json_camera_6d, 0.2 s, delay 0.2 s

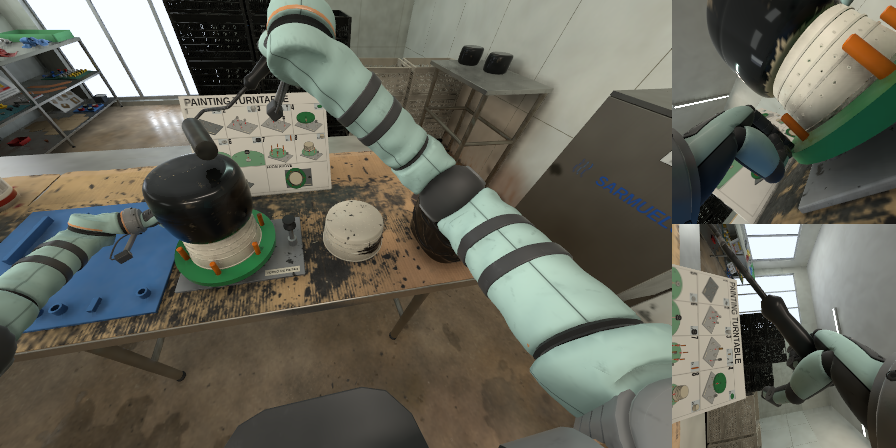R -93 -292 433, 12 -13 98, -68 -73 -1, 9, tips 13 12 105, 16 34 55, 5 33 54. L -368 -11 600, 59 22 77, -62 73 27, 0, tips 18 -37 67, 14 -43 105, 5 -36 62. Base. Head -11 40. Camera 1362, 3 -67 -74
{"right": {"position": [-0.093, -0.292, 0.433], "rotation": [-0.724, 0.666, 0.177, -0.679, -0.734, -0.012], "gripper": 0.009, "thumb": [0.013, 0.012, 0.105], "index": [0.016, 0.034, 0.055], "middle": [0.005, 0.033, 0.054]}, "left": {"position": [-0.368, -0.011, 0.600], "rotation": [0.510, 0.643, -0.571, -0.623, 0.734, 0.271], "gripper": 0.000, "thumb": [0.018, -0.037, 0.067], "index": [0.014, -0.043, 0.105], "middle": [0.005, -0.036, 0.062]}, "base": [0.000, 0.000, 0.000], "head": [-0.190, 0.700]}

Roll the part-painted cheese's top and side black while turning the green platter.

{"right": {"position": [-0.091, -0.294, 0.434], "rotation": [-0.725, 0.666, 0.176, -0.678, -0.735, -0.013], "gripper": 0.012, "thumb": [0.013, 0.012, 0.105], "index": [0.017, 0.038, 0.053], "middle": [0.006, 0.036, 0.053]}, "left": {"position": [-0.368, -0.008, 0.604], "rotation": [0.510, 0.642, -0.572, -0.625, 0.734, 0.266], "gripper": 0.000, "thumb": [0.018, -0.037, 0.068], "index": [0.014, -0.040, 0.103], "middle": [0.005, -0.036, 0.062]}, "base": [0.000, 0.000, 0.000], "head": [-0.190, 0.700]}
